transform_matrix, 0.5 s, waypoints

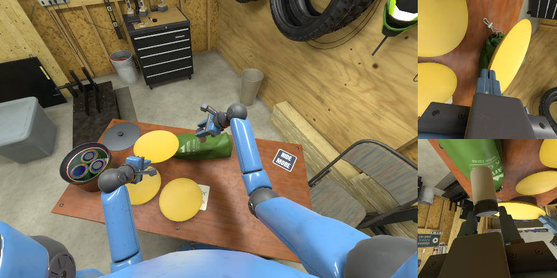R 615 41 238, 23 64 -73, -97 17 -15, 41. L 471 267 195, 67 -13 -73, 72 -14 68, 2. Base. Head 0 54. Camera 104 0 875, 59 0 -81, 0 -100 0
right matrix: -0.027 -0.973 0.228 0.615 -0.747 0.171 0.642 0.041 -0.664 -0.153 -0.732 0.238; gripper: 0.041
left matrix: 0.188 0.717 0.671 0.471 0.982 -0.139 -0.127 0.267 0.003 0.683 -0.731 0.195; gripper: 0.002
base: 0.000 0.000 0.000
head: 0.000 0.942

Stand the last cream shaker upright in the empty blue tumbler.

right matrix: -0.176 -0.965 0.192 0.616 -0.661 0.260 0.704 0.087 -0.730 -0.003 -0.684 0.245; gripper: 0.031
left matrix: 0.189 0.715 0.674 0.470 0.982 -0.139 -0.128 0.266 0.002 0.686 -0.728 0.196; gripper: 0.000
base: 0.000 0.000 0.001
